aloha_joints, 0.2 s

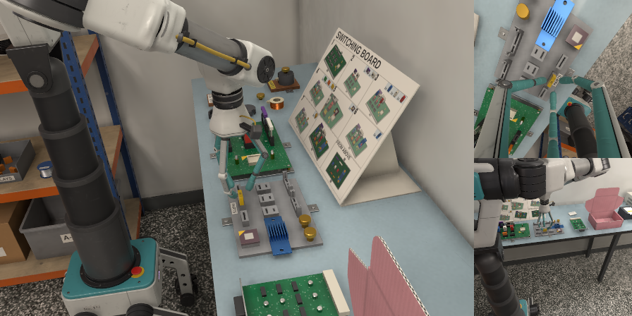R joints 89 61 -123 100 -98 57 41, 429 -312 50, 0 0 -100, -100 -2 0, 32, tips 0 -23 199, 19 11 199, -19 12 199. Torso joints 487. Base. Camera 388 -1090 616, 5 84 -53, 99 -12 -9
[1.555, 1.069, -2.152, 1.750, -1.709, 0.991, 0.710, 0.18, 0.000, -0.023, 0.199, 0.019, 0.011, 0.199, -0.019, 0.012, 0.199, 0.487, 0.000, 0.000, 0.000]

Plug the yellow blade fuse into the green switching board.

[1.538, 1.053, -2.165, 1.729, -1.713, 0.962, 0.710, 0.18, 0.000, -0.023, 0.199, 0.019, 0.011, 0.199, -0.019, 0.012, 0.199, 0.487, 0.000, 0.000, 0.000]
